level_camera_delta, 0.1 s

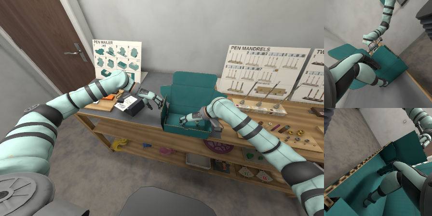R 133 502 330, -1 99 17, -99 -4 16, 77, tips 10 -8 104, 17 82 107, 4 82 106. L -49 403 374, 30 95 -6, -93 31 18, 37, tips 13 -17 107, 18 -63 106, 4 -71 105. Base. Camera 1354, -2 74 67, 100 3 0

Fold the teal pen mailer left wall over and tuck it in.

R502512501500499502485t503511503i500497501m500500500 L522496497501500504534t500519498i500482499m500487500 B500500500
